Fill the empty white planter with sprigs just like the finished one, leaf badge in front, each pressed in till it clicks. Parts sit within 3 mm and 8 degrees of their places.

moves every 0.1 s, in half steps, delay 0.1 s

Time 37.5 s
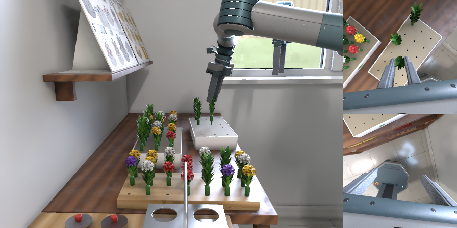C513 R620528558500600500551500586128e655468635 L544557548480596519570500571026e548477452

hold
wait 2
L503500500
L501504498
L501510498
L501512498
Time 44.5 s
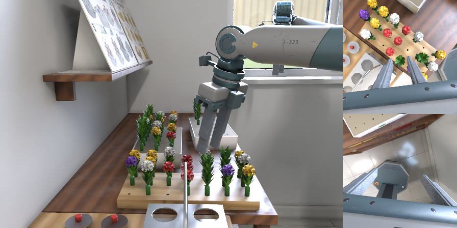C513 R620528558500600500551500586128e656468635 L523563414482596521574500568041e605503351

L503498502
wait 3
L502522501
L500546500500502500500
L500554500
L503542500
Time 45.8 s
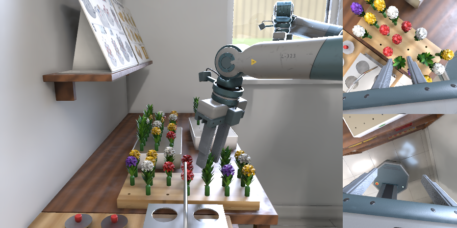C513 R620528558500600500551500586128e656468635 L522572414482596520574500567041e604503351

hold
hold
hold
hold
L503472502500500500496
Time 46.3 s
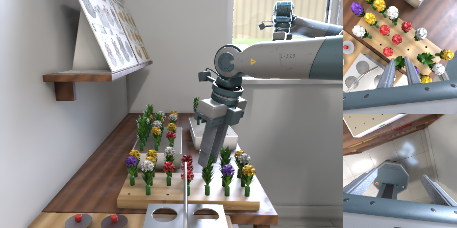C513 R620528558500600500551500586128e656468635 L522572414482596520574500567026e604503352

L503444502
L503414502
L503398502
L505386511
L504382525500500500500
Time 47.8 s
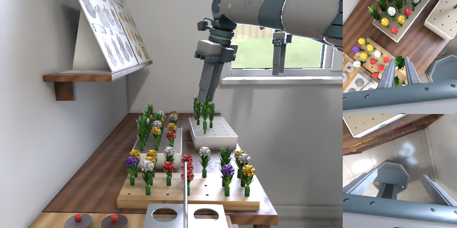C513 R620528558500600500550500586128e656468635 L525539457481596519573501568025e579488370

L513506631e430466593
L513506631502498501500e434466598
L513506631501498498500e435464609
L512506630
L513506631502498501500
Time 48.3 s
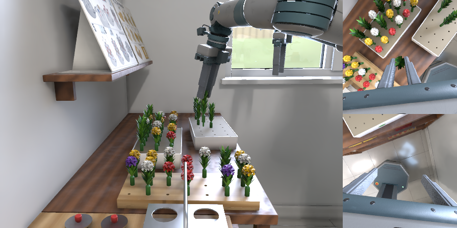C513 R620528558500600500550500586128e656468635 L528541486481596519572500570025e563480391

L514506629502498501500
L514506629502498501500e458480623
L513506631502498501500
L513508631
L514516624
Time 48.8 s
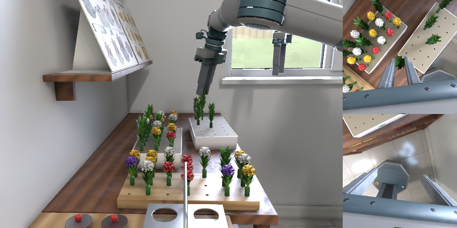C513 R620528558500600500550500586128e655468635 L530543515481596519571500571025e553475418

L511538597
L507558565
L505564531e490530537
L503554510
L503532500
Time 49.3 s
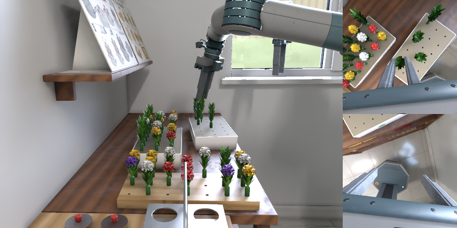C513 R620528559500600500550500586128e655467635 L532553535480596519570500571025e548479437

hold
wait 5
L501498498
hold
hold
L501500498
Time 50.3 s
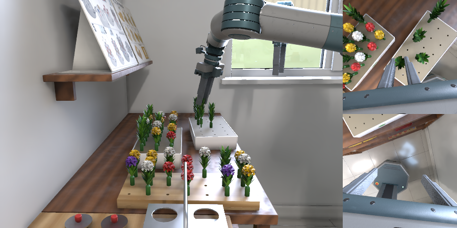C513 R620528558500600500551500586128e655467635 L531557535480596519570500571025e548480437

L501504498
L502508497
L502512497
L501512498
L501512498
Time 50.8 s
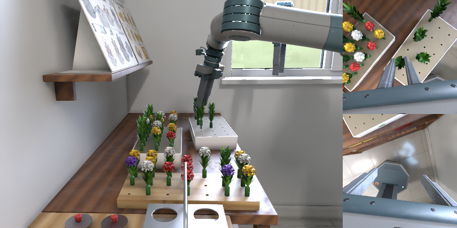C513 R620528558500600500551500586128e655467635 L531559534480596519570500571025e548481437

L501512498
L503512500
L503512500
L503512500
L503516500
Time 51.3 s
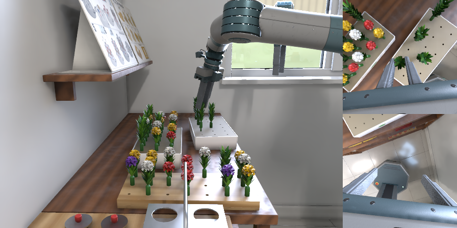C513 R620528558500600500551500586128e655467635 L531561534480596519570500571028e548483437

L503522500
L503526500
L503532500
R500500500 L502536497
L504538498
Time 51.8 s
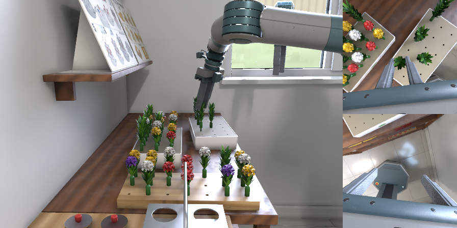C513 R620528558500600500551500586128e655468635 L531562535478596520570501571031e548484437

L504536498
L504536498
L505536496
L505538496
L505538496
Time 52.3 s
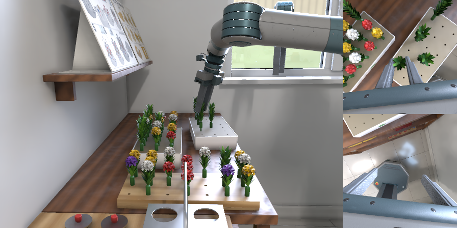C513 R620529558500600500551500586128e655468635 L531565535478596520570501571031e547485437

hold
hold
hold
hold
hold
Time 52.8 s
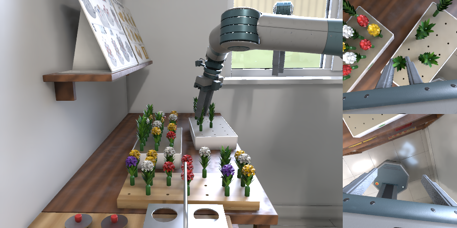C513 R620529559500600500551500586128e656468635 L531570535480596520571500571030e547488438

L504496498
L503498500
hold
hold
hold
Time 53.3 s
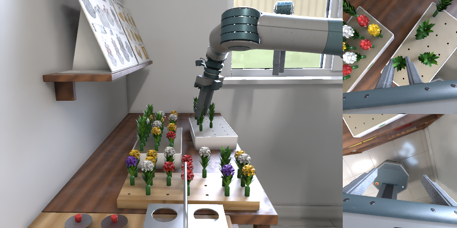C513 R620528558500600500550500586128e655467635 L531570535480596520570500571030e547488438

L503498500500500500490
hold
L503500500
L503504500
L503508500498500499500
L503512500e499502512
L503516500
L503520500
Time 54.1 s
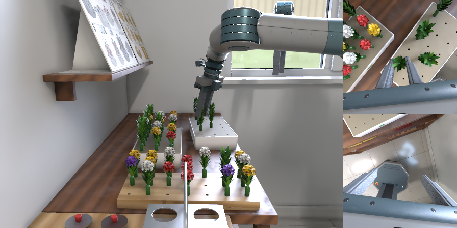C513 R620528558500600500550500586128e655467635 L531570535480596520570500571030e547488438

L501526498
L501530498
L502536497
L502538497
L502538497
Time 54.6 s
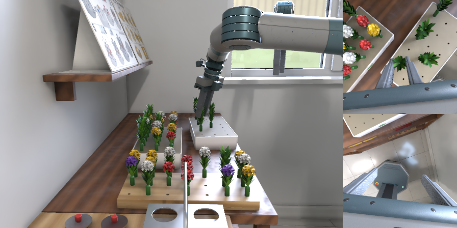C513 R620528558500600500550500586128e655468635 L531570535479596520570500571031e547488438

hold
hold
hold
L504512498498500499500
L504500498
L504498498
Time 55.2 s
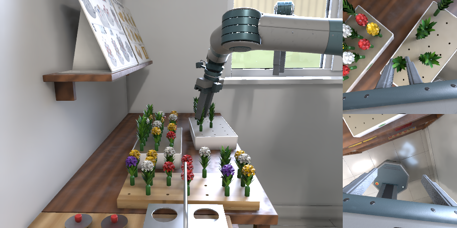C513 R620529558500600500551500586128e655468635 L531572535479596520570500571030e547489438

hold
hold
hold
hold
L504496501500500500511
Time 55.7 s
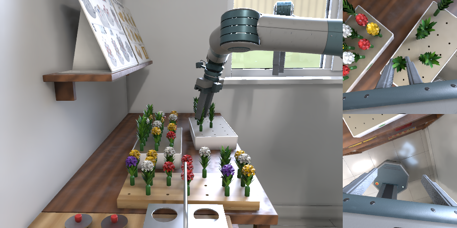C513 R620528558500600500551500586128e656467635 L531572535479596520570500571030e547489438

L503494500
L503492500
L501488498
L503472500
L502450497
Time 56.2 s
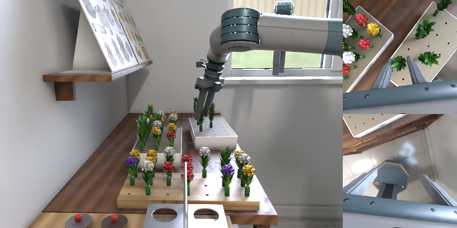C513 R620528558500600500550500586128e655467635 L531571535479596521570500571041e547488437

L503434475e507466478
L505430446e512462447
L506450410
L504470382498500499500
L506486366498502499500
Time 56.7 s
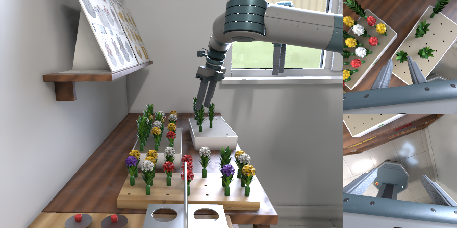C513 R620529559500600500551500586128e656468635 L532559527479596521571500571041e549482429

L507494361
L507496364e546512373
L509496365498502499500e554514376
L511494367e561516379
L510494364498504499500
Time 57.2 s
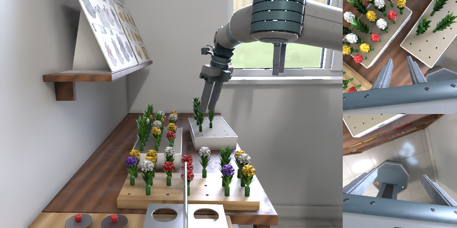C513 R620528558500600500551500586128e656468635 L533557497480596521571500570041e558484399

L509494365
L507496364
L509494365498502499500
L508494367
L508494367497502500500
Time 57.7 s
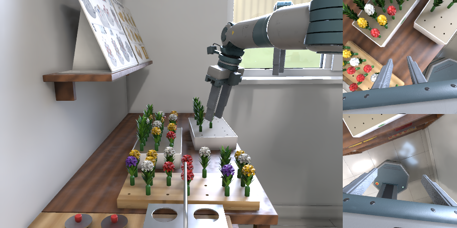C513 R620528558500600500551500586128e656468635 L534556467481596521573499569041e577491372

L508494367497502500500
L509496365
L508502370498502499500
L508524394
L507544423e554526473
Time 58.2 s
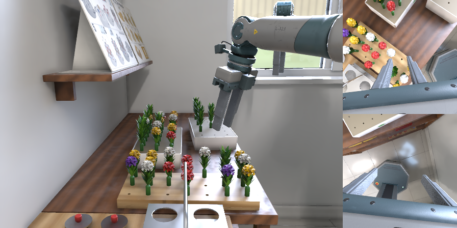C513 R620528558500600500551500586128e656468635 L536556437481596521574500567041e599500354

L505538459
L502520484
hold
hold
hold
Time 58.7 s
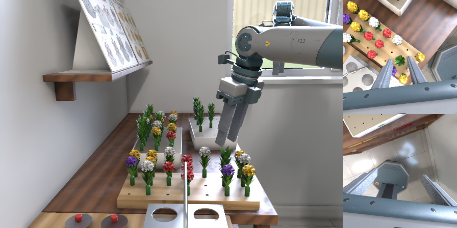C513 R620529558500600500551500586128e656468635 L536562427482596521574500567041e606503350

hold
hold
hold
L503496502
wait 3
L502526501
L499550502
